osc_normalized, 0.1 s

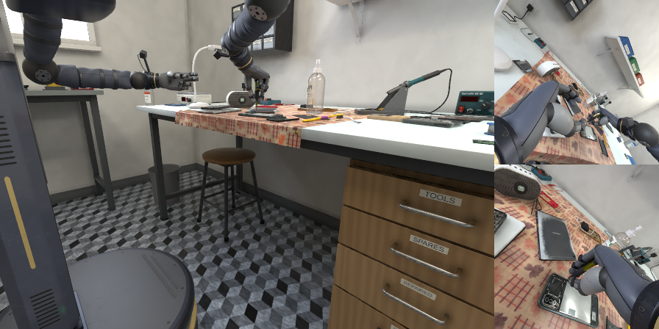R 602 -19 818, 15 3 -99, 99 6 16, 4, tips 15 36 124, 24 55 125, 7 55 125, -10 43 56, -22 41 51. L 471 230 904, 29 -96 0, -96 -29 0, 35, tips 15 -22 124, 24 -72 125, 6 -72 125, -10 -40 66, -22 -39 59. Base. Camera -69 -724 856, 63 72 -29, 75 -66 0

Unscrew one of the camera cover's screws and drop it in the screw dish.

[0.000, 0.000, 0.000, 0.000, 0.000, 0.000, 1.00, 0.001, 0.010, 0.000, 0.000, 0.000, 0.000, -0.006, -0.004, 0.000, 0.000, 0.000, 0.000, 0.000, 0.000, 0.000, 0.000, 0.000, 0.000, 0.000, 0.000, 0.000, 0.28, 0.000, 0.000, 0.000, 0.000, 0.000, 0.000, 0.000, 0.000, 0.000, 0.000, 0.000, 0.000, 0.000, 0.000, 0.000, 0.000, 0.000, 0.000]
